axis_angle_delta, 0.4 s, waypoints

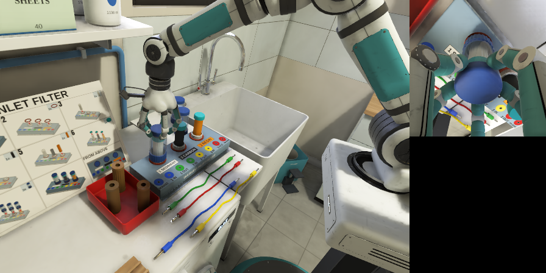R 663 19 164, -1 0 -100, -41 -91 0, 48, tips 0 -31 145, 30 -11 145, 19 27 146, -19 27 145, -30 -10 146. Base. Camera 351 576 599, 23 -79 -57, -92 -36 14

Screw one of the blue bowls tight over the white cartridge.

position: 0.1 0.0 0.1; rotation: -0.01 0.00 -1.00 46.9; gripper: 5.1; thumb: 0.0 -0.1 0.0; index: 0.0 -0.1 0.0; middle: 0.0 0.1 0.0; ring: 0.0 0.1 0.0; little: -0.1 0.0 0.0
base: 0.0 0.0 0.0
